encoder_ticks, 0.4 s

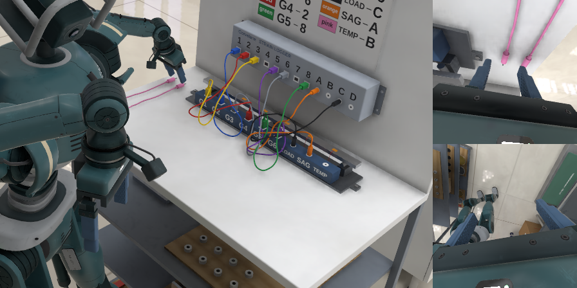R joints 7 122 20 109 -49 102 -152, 312 -366 412, 0 0 -100, 0 -100 0, 110. L joints 100 131 -114 83 78 -49 15, 97 766 51, 22 35 -91, -84 54 0, 50. Torso joints 486. Base. Camera 611 -1077 1090, -16 81 -56, 97 25 8
2131,3440,2278,3291,1486,3209,313,110,3191,3542,751,2997,2940,1487,2220,50,486,0,0,2048

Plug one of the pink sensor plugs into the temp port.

2130,3441,2278,3291,1486,3209,313,110,3202,3534,734,2983,2939,1498,2220,50,486,0,0,2048
